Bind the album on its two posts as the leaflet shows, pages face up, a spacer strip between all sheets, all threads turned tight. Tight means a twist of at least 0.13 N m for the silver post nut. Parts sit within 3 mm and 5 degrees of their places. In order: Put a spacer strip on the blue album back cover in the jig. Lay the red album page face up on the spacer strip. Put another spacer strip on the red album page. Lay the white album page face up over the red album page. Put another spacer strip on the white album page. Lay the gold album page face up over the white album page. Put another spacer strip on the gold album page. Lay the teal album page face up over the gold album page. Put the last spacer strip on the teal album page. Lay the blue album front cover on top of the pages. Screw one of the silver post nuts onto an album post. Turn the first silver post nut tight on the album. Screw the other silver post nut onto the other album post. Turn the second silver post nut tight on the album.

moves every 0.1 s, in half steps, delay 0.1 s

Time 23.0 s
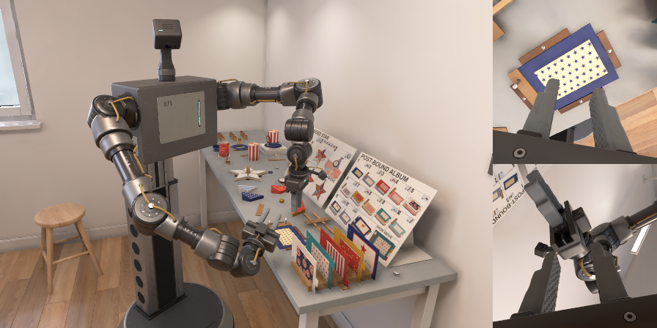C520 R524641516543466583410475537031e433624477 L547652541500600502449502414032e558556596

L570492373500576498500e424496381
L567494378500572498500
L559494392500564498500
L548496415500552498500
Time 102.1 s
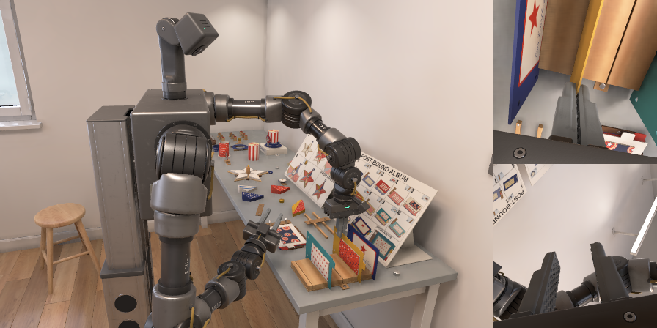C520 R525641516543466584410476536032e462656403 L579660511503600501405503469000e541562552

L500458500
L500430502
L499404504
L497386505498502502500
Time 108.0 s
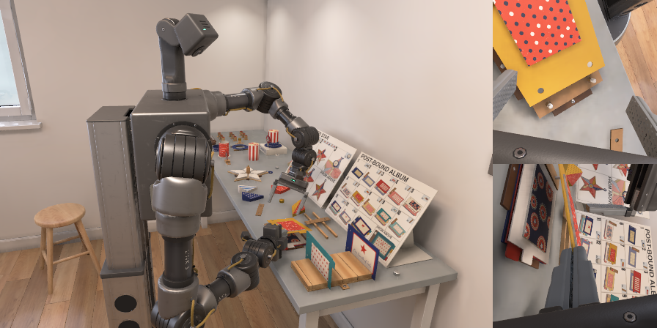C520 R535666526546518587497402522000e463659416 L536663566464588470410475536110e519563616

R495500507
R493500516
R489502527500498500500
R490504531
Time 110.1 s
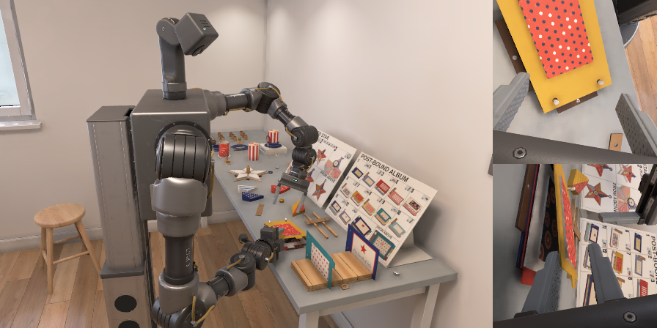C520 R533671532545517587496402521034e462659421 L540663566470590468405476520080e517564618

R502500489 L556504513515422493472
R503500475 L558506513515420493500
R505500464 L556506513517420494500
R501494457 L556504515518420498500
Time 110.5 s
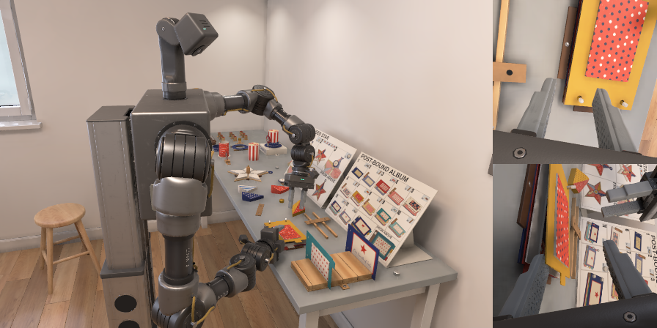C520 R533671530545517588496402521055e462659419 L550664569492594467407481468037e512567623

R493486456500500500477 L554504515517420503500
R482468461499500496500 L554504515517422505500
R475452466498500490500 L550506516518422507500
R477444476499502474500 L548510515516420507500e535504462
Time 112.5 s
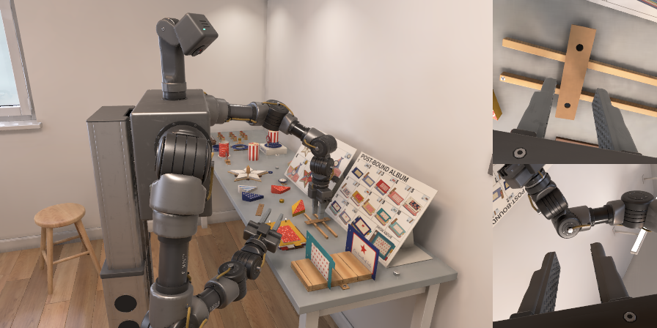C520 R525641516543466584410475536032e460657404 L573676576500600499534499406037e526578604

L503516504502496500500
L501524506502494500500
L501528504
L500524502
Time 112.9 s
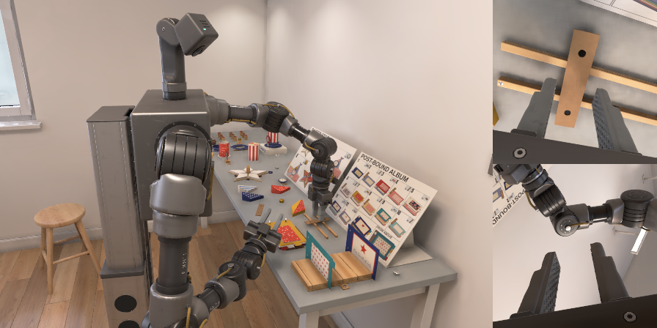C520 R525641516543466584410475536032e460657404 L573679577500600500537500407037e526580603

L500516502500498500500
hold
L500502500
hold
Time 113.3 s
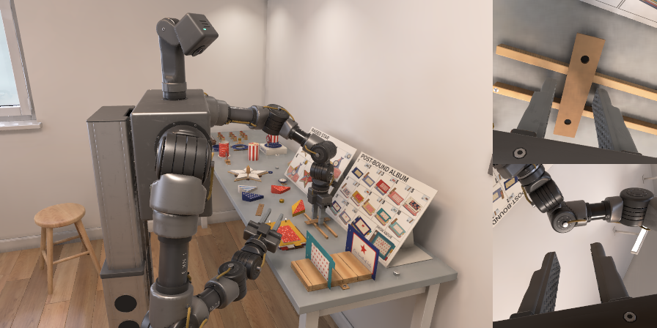C520 R525641516543466584410475536032e460657404 L573682577500600500538500407037e527583602

hold
L500500500500500500462
hold
hold
R500500500
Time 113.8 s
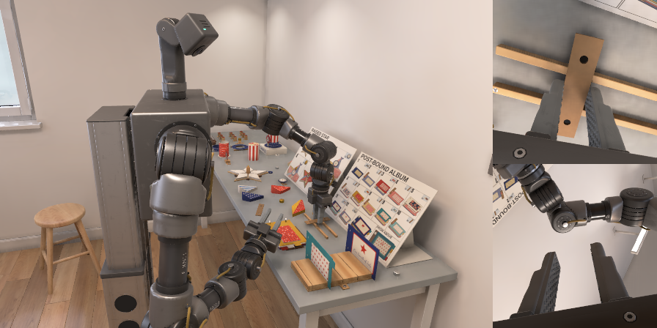C520 R525641516543466584410475536032e460657404 L573682577500600500538500407023e527583602

L498492500
L498480498
L491458496500502500500
L477436488
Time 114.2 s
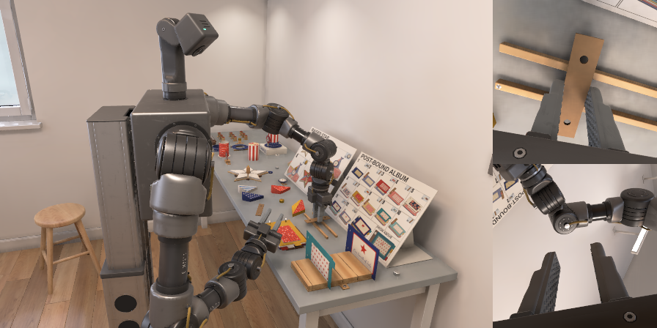C520 R525641516543466584410475536032e460657404 L573680577500600500538500407023e526582603

L455432479500504500500
L426446466500504502500
L403468455500506502500e477480535
L389486447500506502500e484478524
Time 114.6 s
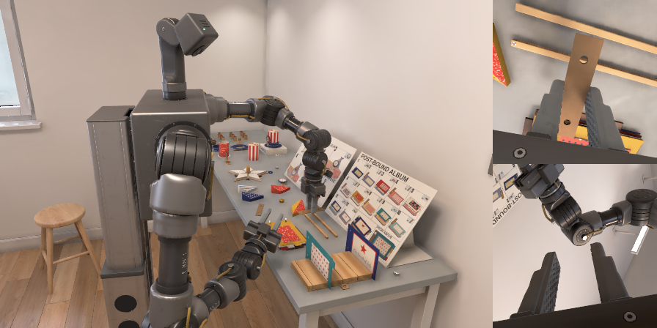C520 R525641516543466584410475536032e460657404 L563668572501600501535500407023e523575609

L387504448500506502500e492488512
L394520450498504502500e496508503
L417530462498504502500
L444534475
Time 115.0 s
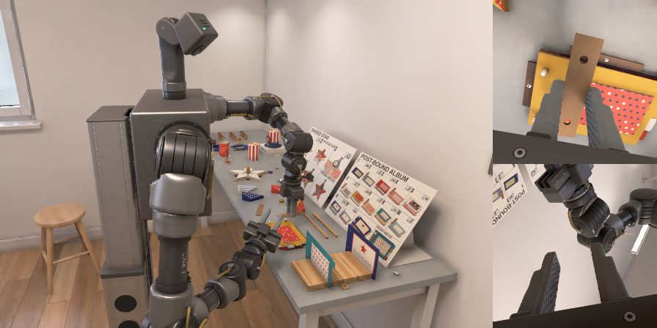C520 R525641516543466584410475536032e460656404 L542669562500600501532500405023e521573613

L471528488
L489516494
L498504498500502500500
L500500500
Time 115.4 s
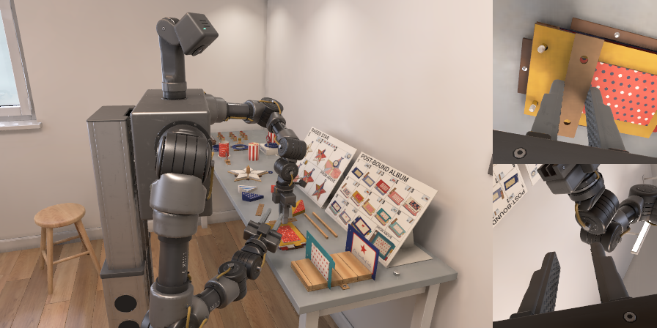C520 R525641516543466584410475536032e460656404 L536674560500600500531500405023e521578612

hold
L498500502
L494502511
L489502525
L481504539
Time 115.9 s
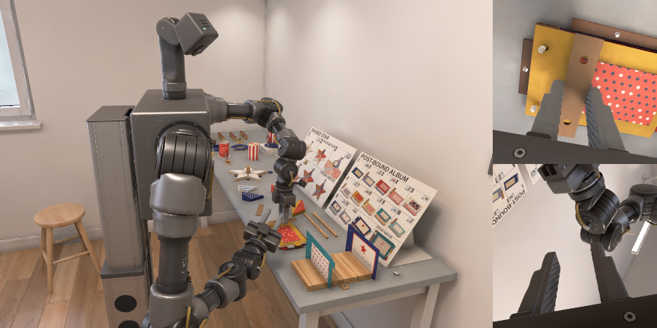C520 R525641516543466584410475536032e460656404 L536674561500600500530500405023e520578612

L477506546
L481510537
L490512520
L499514506
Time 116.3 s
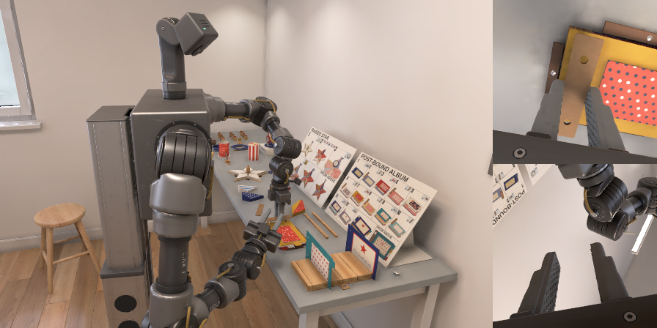C520 R525641516543466584410475536032e460656404 L532675568500600500530500405023e515578619

L500516502
L500516500
L500514500
hold
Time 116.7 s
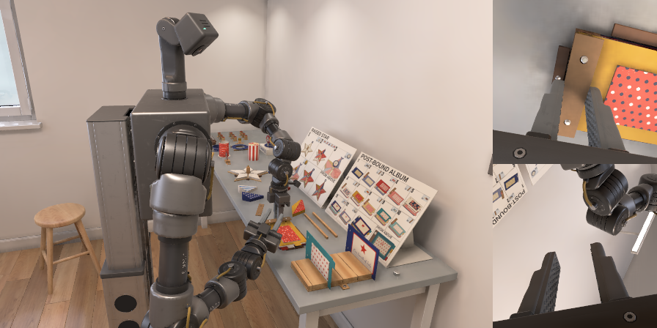C520 R525641516543466584410475536032e460656404 L532678569500600500530501405023e514580620

hold
L500500498
hold
hold
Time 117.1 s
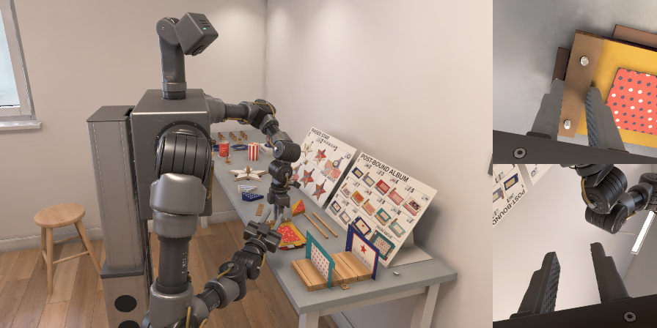C520 R525641516543466584410475536032e460656404 L532679569500600500530500405023e514581619

L500504500
L500508500
L500508500
L500506500
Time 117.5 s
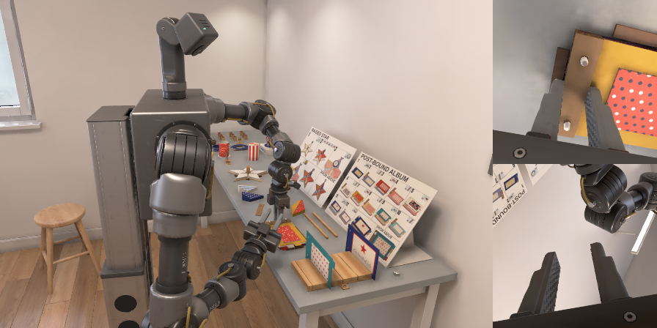C520 R525641516543466584410475536032e460656404 L532680569500600500530500405023e514581619

hold
hold
hold
L500500500500500500510
L500500500500500500509
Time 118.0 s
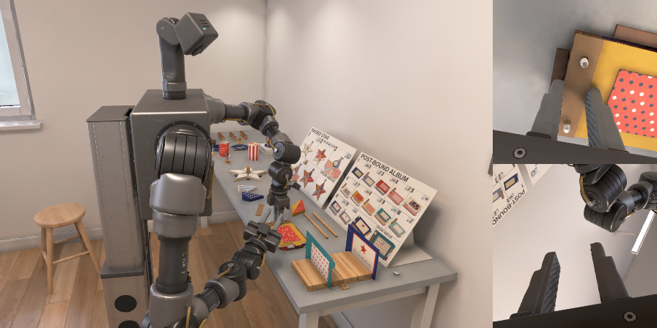C520 R525641516543466584410475536032e460656404 L532681569500600500530500405023e514582619

hold
hold
L500492500
L500476498500504500500
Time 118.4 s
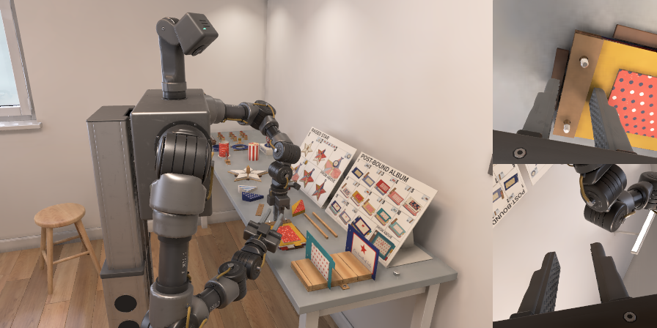C520 R525641516543466584410475536032e460656404 L532681569500600500530500405032e514582619

L504450489500514500500
L507418476500532500500e523440485
L514398460502550500500e539414470
Re500500498 L519392445502564500500e549394451
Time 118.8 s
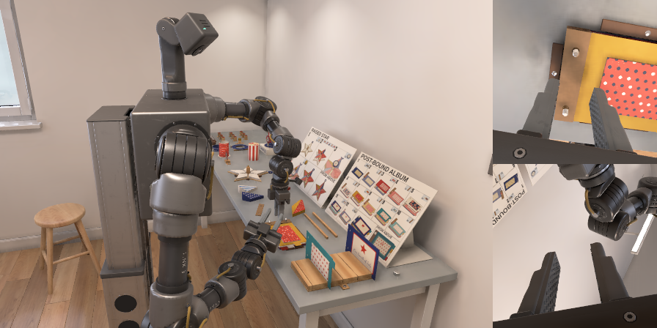C520 R525641516543466584410475536032e460656404 L533672567500600500521500402032e516576619

L527408423502572502500e557408431
L533438403502576502500e563442408
L540466386500576502500e565470389
L545482372500576500500e563480379
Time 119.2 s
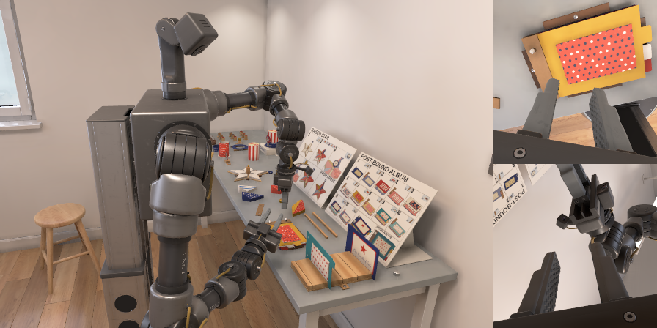C520 R525641516543466584410475536032e460657404 L537654554501600501475502403032e526559606

L546488368500574500500
L546492366502574500500
L544492368500574500500
L543492373500572498500
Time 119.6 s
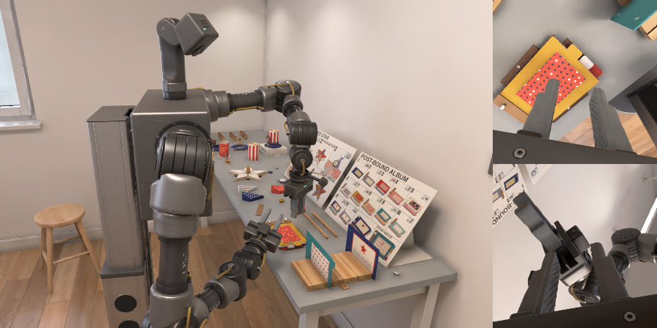C520 R525641516543466584410475536032e460657404 L546651528501600502431502428032e537556581

L537492392500562498500
L530494418500548498500
L519496451500530498500
L508498478
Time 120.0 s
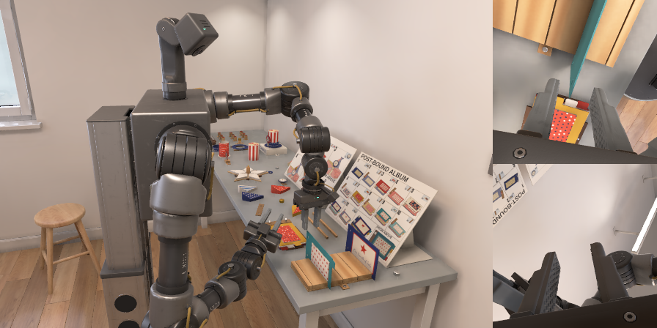C520 R525641516543466584410475536032e460657404 L554650506502600502407502464032e541555559

hold
hold
hold
L500508500
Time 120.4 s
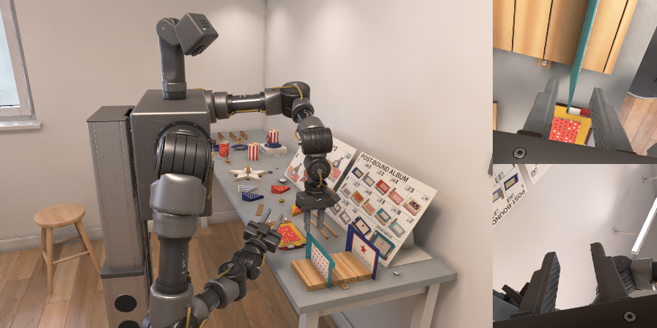C520 R525641516543466584410475536032e460657404 L555649504503600501405503469032e541554556

L500520500
L500536500498500500500
L500544500
L498540500
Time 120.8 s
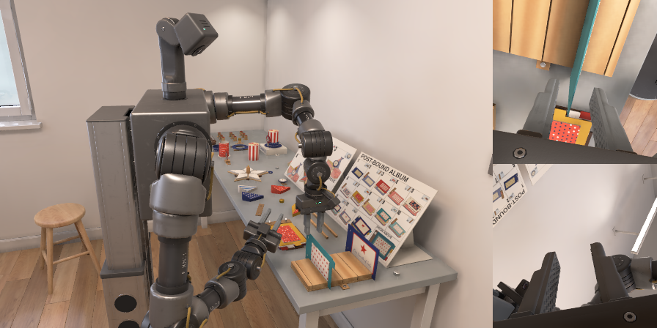C520 R525641516543466584410475536032e460657404 L555653503503600501405503469032e541557556

L498530500
L500516500
hold
hold
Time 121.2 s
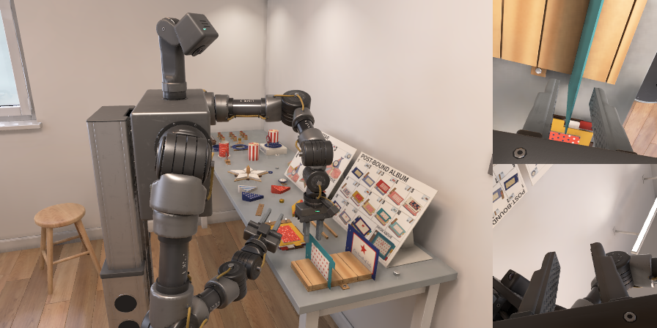C520 R525641516543466584410475536032e460657404 L555659503502600500405502469032e541562556

hold
L500500500500502500468
hold
hold
hold
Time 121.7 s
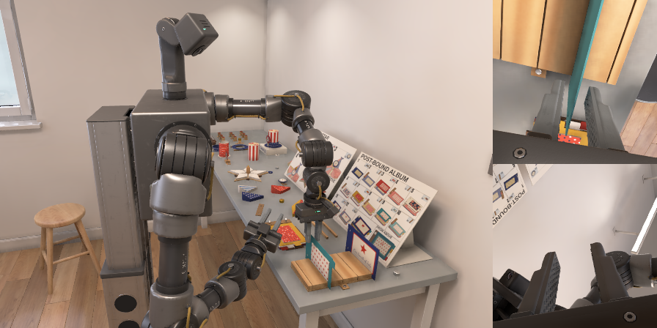C520 R525641516543466584410475536032e460657404 L555660503502600500405502470014e541562556

hold
hold
L500494500
L500482500
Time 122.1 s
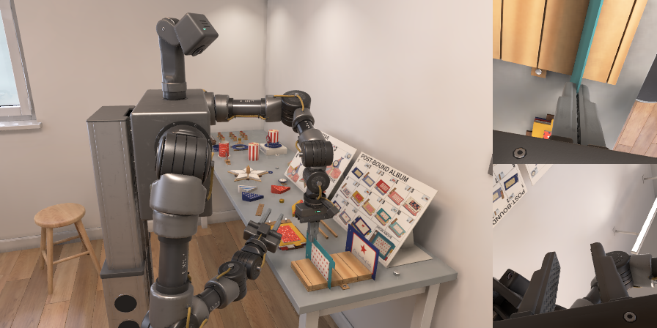C520 R525641516543466584410475536032e460657404 L555660503502600500405502470000e541562556

L500458500
L500430500e495440507
L498402502e492424510
L499384506e487414515
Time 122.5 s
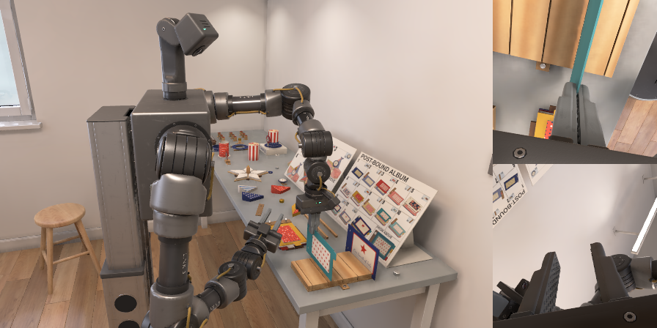C520 R525641516543466584410475536032e460657404 L555650503503600500405503470000e541556557

L497392525495506505500e481416539
L495418554489516508500e477434578
L492450589482526514500e473464618
L489476615477534517500
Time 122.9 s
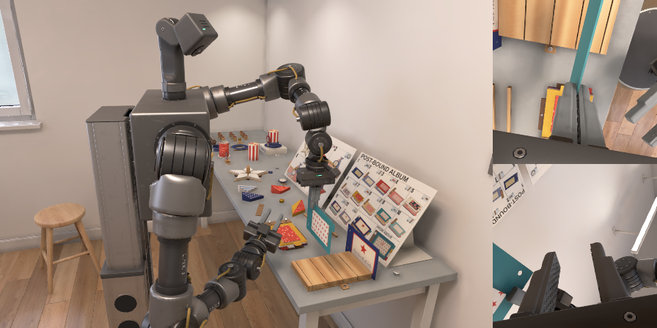C520 R525641516543466584410475536032e460657404 L554631510499600496403499476000e538540565

L486494631475538517500
L485498636473540518500
R501498504 L485496634473540520500
R504496509 L485496636473540520500
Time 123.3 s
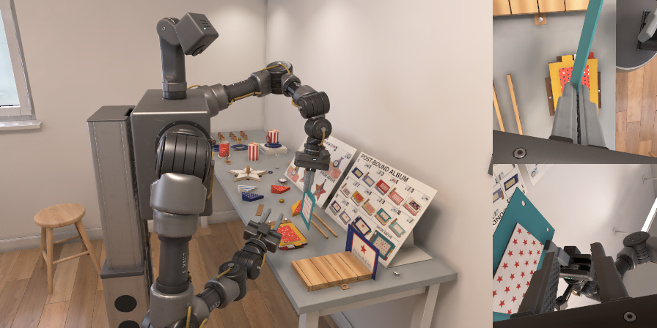C520 R525641516543466584410475536032e460656404 L552629535485597481401485504000e530540593

R511490524 L485496628475538517500
R521482541 L486496619477536515500
R528476556 L490494592482528512500
R531474561 L495496556491516508500
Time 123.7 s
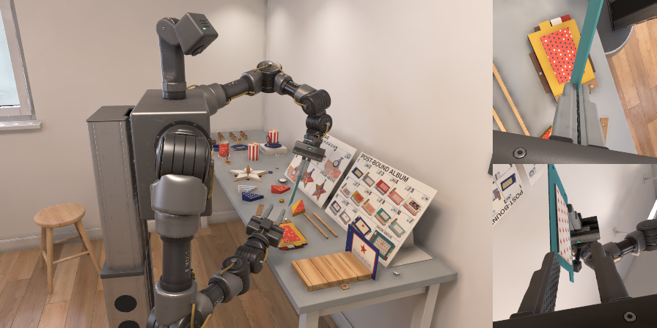C520 R528639522543466584410475536032e462658409 L549628560468590471408477531000e520542610

R528476556 L499498525497508505500
R521482543 L499500506
R511488524
R504494511
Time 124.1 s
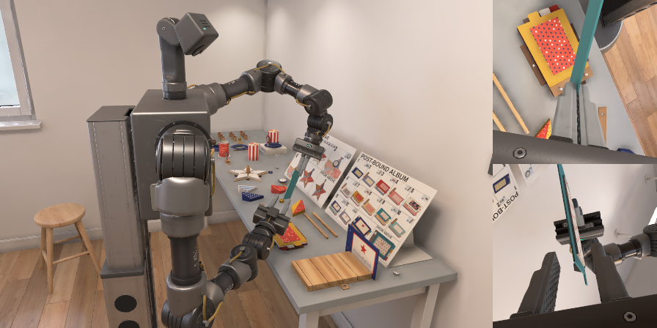C520 R533635532543466584410475536032e468659420 L548628565464588470410475536000e519541610

hold
hold
hold
R500500498500500498468
R500500500
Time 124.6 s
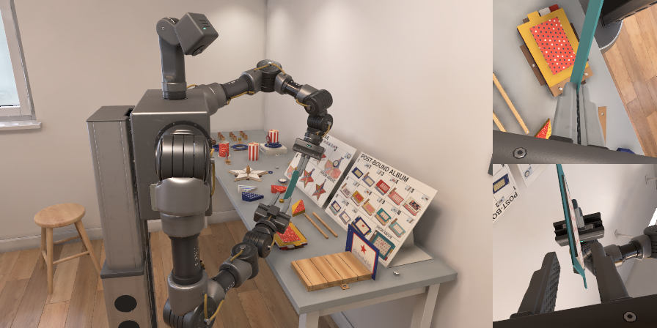C520 R533634533543466584410475536032e469659421 L548628565464588470410475536000e520541610

hold
hold
hold
hold
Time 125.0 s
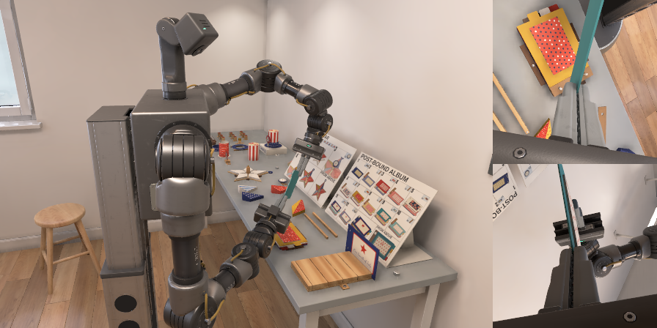C520 R533634533543465584410476536001e469659421 L548628565464588470410475536000e520541610

hold
hold
L500500500500500500530
hold
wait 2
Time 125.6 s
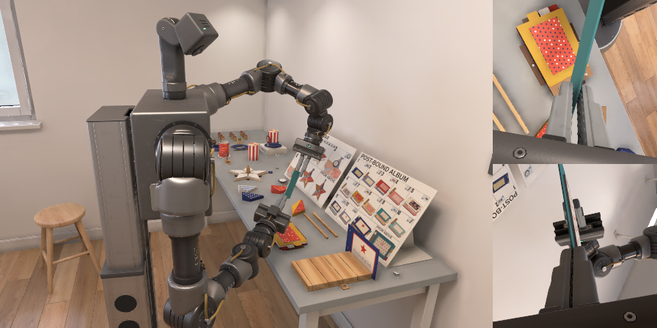C520 R533634533543466584410476536000e469659421 L548628565464588470410475537014e520541610

hold
hold
L500498500500500500540
L500494502500500500540
